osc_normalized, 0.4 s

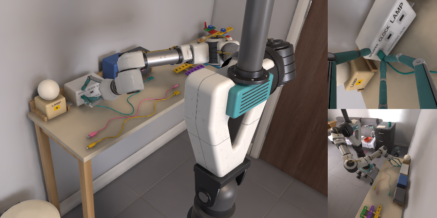R 681 -7 54, 79 13 -60, -59 -9 -80, 25, tips 0 -36 200, 6 9 199, -8 7 200. Base. Camera -317 578 831, 56 -59 -58, -68 -73 8

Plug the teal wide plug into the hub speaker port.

[-0.028, -0.001, -0.007, 0.000, 0.000, 0.000, 0.91, 0.000, 0.000, 0.000, 0.005, 0.010, 0.002, -0.002, 0.014, 0.006, 0.000, 0.000, 0.000]
